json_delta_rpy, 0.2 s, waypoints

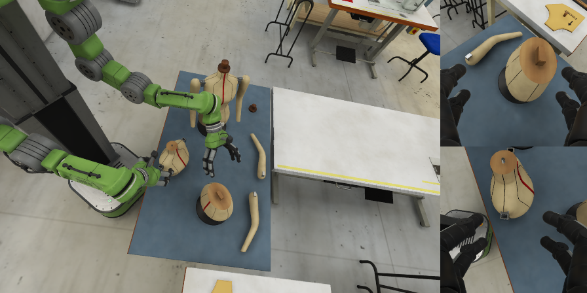R 507 67 254, -13 55 -83, 98 18 -4, 72, tips 18 -44 146, 18 44 146, -18 44 146, -18 -44 146. L 696 237 265, 64 -32 -70, -31 -94 15, 118, tips 18 67 147, 18 -67 147, -18 -67 146, -18 67 147. Base. Camera 789 -114 1049, -17 46 -87, 80 58 15

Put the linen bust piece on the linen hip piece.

{"right": {"position": {"x": -7.7, "y": 39.5, "z": 3.6}, "rotation": {"roll": 2.9, "pitch": -0.3, "yaw": 8.5}, "grip": 0.58, "thumb": {"thumb_x": 0.0, "thumb_y": 0.0, "thumb_z": -0.1}, "index": {"index_x": 0.0, "index_y": -0.2, "index_z": -0.5}, "middle": {"middle_x": 0.0, "middle_y": -0.3, "middle_z": -0.5}, "ring": {"ring_x": 0.0, "ring_y": 0.3, "ring_z": -0.5}}, "left": {"position": {"x": 0.1, "y": 0.1, "z": 0.0}, "thumb": {"thumb_x": 0.0, "thumb_y": 0.6, "thumb_z": -0.3}, "index": {"index_x": 0.0, "index_y": 0.2, "index_z": -0.2}, "middle": {"middle_x": 0.0, "middle_y": 0.1, "middle_z": 0.0}, "ring": {"ring_x": 0.0, "ring_y": 0.1, "ring_z": -0.1}}, "base": {"forward": 0.0, "left": -0.2, "turn_left": 0.0}}
